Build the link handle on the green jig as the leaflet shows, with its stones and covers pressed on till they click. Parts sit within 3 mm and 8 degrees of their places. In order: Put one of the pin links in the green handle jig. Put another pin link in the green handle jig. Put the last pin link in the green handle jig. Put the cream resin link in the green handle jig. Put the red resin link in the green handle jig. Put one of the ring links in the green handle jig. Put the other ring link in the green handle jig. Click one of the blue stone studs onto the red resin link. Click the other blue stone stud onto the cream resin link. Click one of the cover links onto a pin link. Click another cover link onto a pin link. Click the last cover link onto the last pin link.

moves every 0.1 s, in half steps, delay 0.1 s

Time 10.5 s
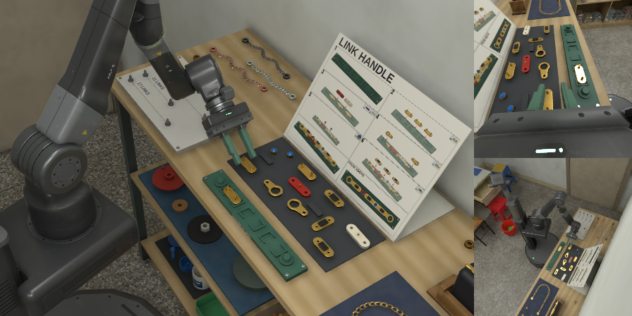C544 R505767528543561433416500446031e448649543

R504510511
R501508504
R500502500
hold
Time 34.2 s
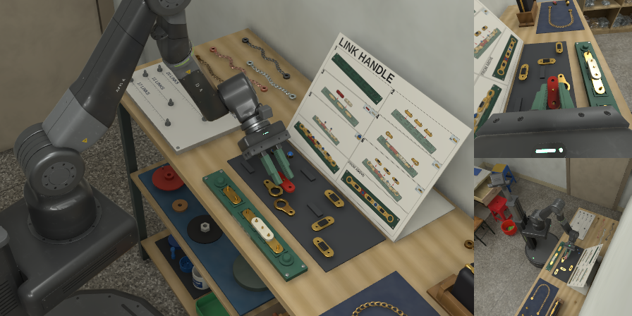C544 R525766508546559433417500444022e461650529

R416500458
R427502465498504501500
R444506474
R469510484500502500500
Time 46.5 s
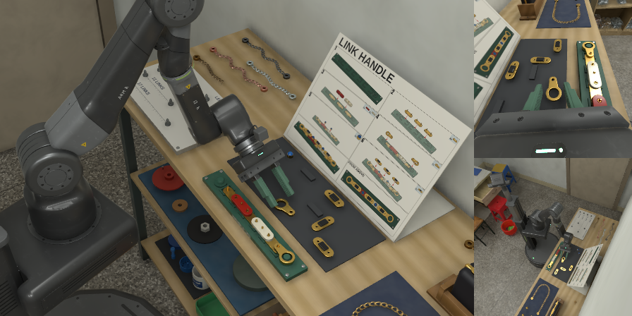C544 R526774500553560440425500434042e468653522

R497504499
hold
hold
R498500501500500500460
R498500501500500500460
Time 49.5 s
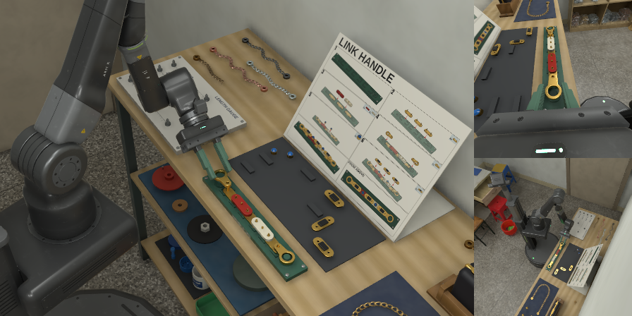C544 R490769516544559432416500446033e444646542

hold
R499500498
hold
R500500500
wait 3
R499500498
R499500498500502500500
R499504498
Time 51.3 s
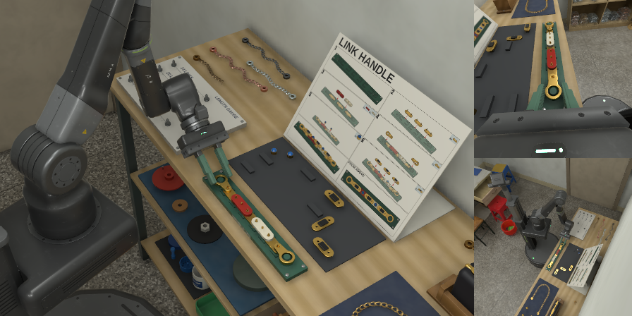C544 R490773516543559432415500447033e447650545

R499500498500500500510
R499500498500500500509
hold
hold
hold
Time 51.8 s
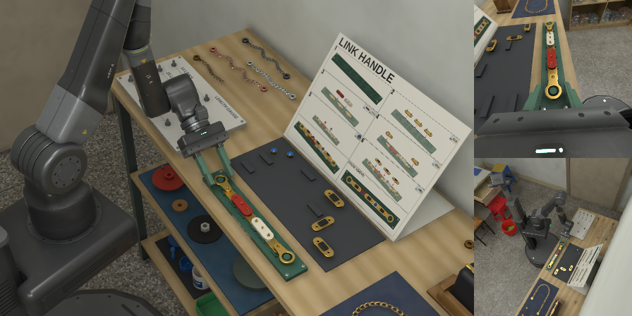C544 R490773516543559432416500446043e447650545

hold
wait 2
R503480503
R513464512500500500479
R538472535
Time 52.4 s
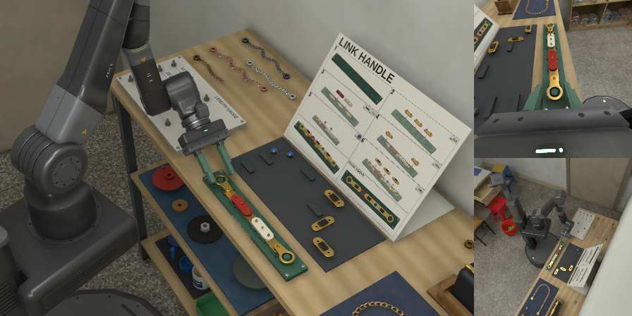C544 R491770517543559432416500446042e446649544

R563490556
R577500565
R578500567
R578498567
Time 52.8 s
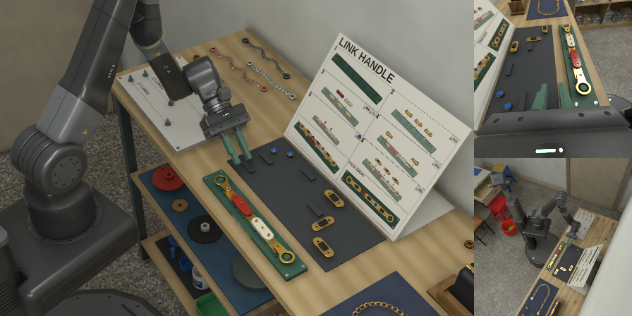C544 R505768529542560432415499447021e448651545

R575498564
R562502554499498498500
R547506540
R528510524
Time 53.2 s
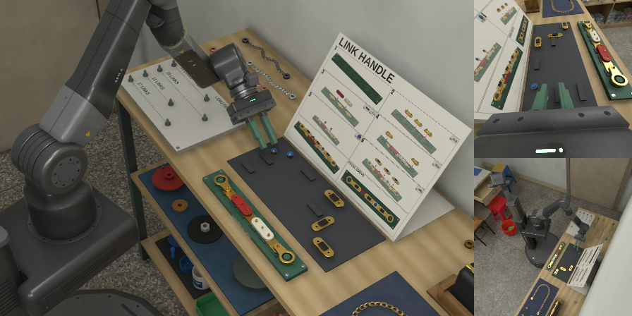C544 R520769542543559432415499447021e454658550

R512510510
hold
R500500500
hold
hold
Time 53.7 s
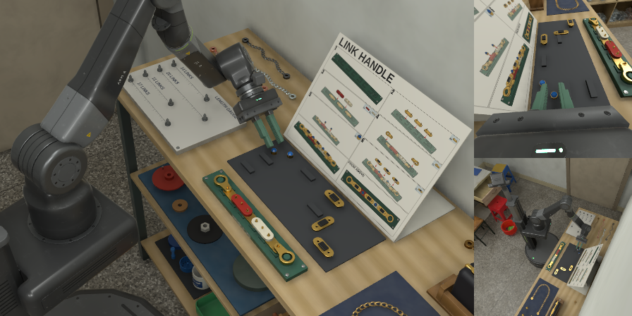C544 R523771545543559432416500446021e456662552

R497516499500500500503
R497530499
R498526501
R499514498
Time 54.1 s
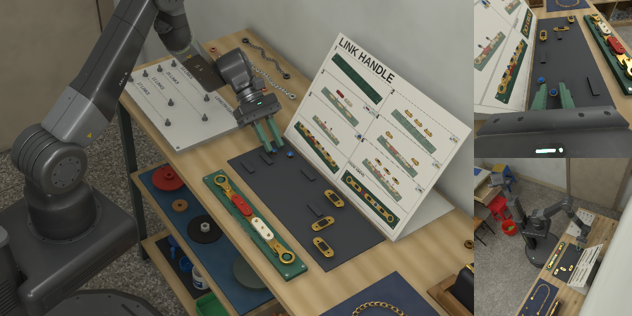C544 R523775545543559432416499446024e458664554

R499506498502500499500
hold
hold
R497498499500500500476
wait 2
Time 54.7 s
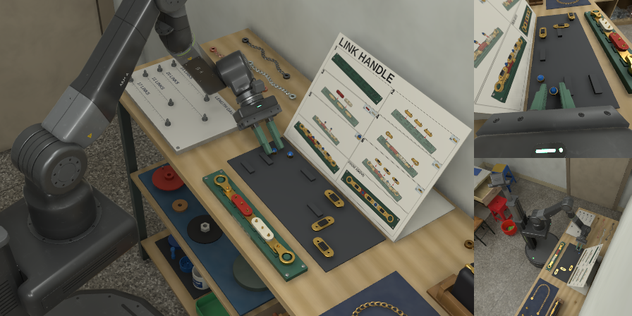C544 R523776545543559432416500446024e458665554

hold
hold
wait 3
R496474495
R492452484
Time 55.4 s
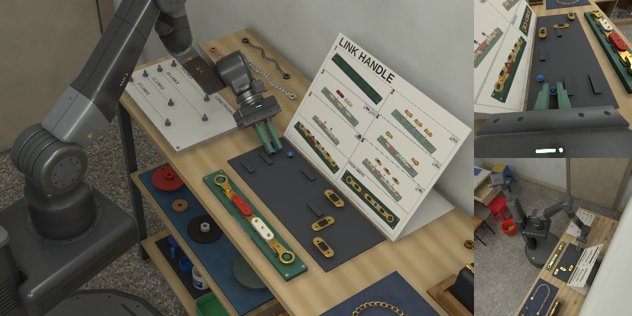C544 R523776545543559432416500446015e458665554

R479452454
R469464426
R463480411
R460492408
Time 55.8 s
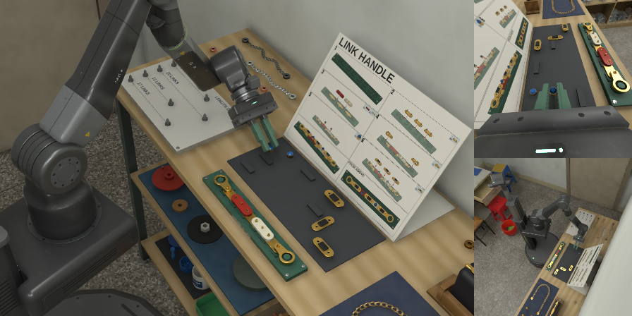C544 R519767536543559432416500446015e454656546

R457498407
R457500407
R459500406
R460500408
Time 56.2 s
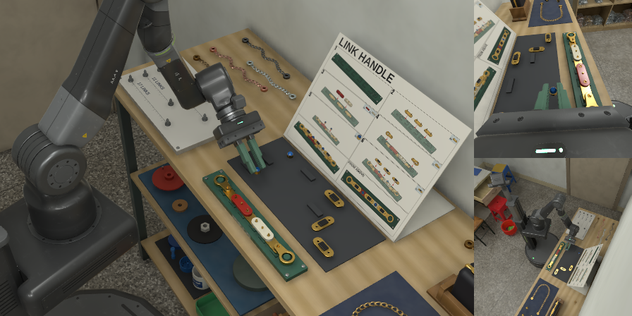C544 R511766515544559432416500446015e453649536

R465502423
R472506442
R483510466
R492510484
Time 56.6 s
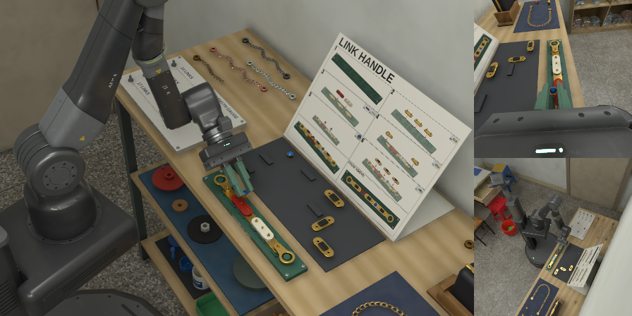C544 R504767498543559432416500446015e455646527

R496506495
hold
hold
hold
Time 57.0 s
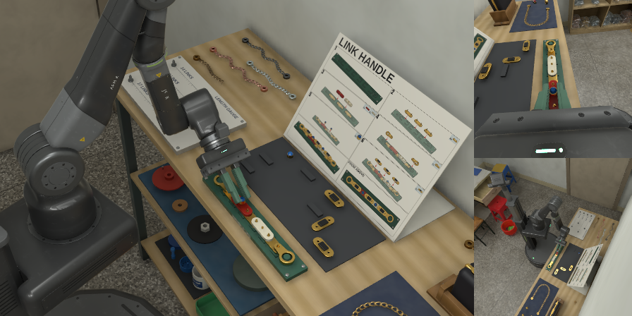C544 R503769496543559432416500446015e457646526

R498500501
R498502501
R500506500
R499510498
R497514499
R499516498
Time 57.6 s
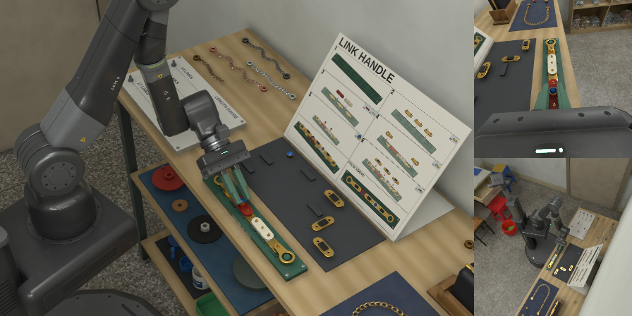C544 R503770496543559432416500446015e458648527

hold
R499512498
hold
hold
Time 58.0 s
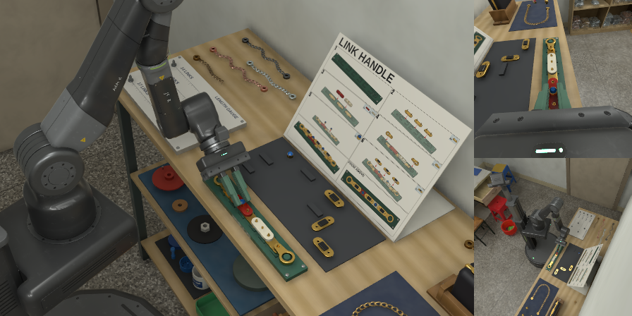C544 R503771496544558431416500446015e460649528

R497502499
R497498499503500501510
R498496501503500501509
hold
hold
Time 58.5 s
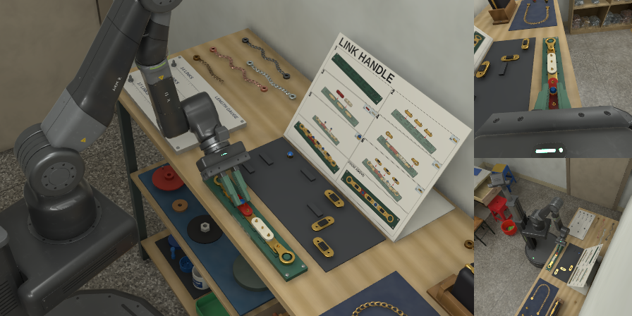C544 R503771496543559432416500446015e459648527

hold
hold
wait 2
R502480506
R510462516500498500500
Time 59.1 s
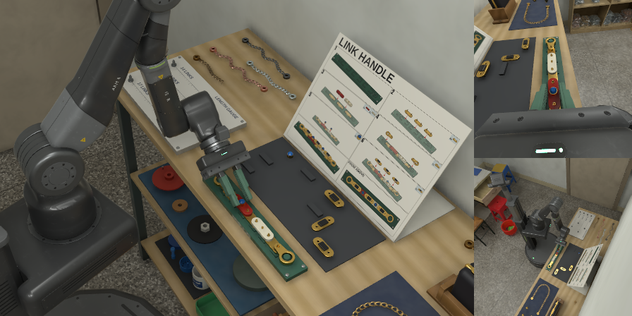C544 R503771496543559432416500446024e459648527

R525468538499496498500
R538484558497494499500
R547494570498492501500
R548498572500492500500
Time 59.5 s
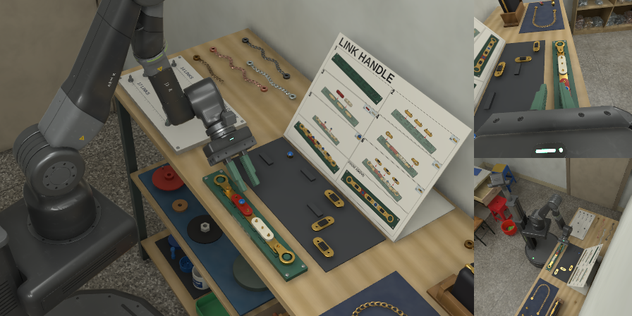C544 R508765504546559433417500444024e454646529

R548498572499492498500
R548498572499492498500
R547498570500490500500
R549498569500490500500
